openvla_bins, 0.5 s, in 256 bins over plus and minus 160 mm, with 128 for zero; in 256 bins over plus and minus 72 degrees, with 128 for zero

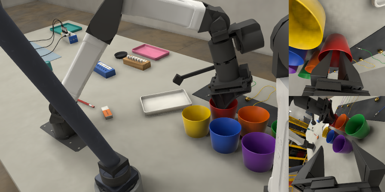R 297 76 557, -29 -12 95, 85 42 32, 75. L 211 31 801, 35 84 42, 36 -53 77, 20. Camera 500, -12 -85 -51

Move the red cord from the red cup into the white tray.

128 128 128 128 128 128 255 130 136 134 128 129 127 67
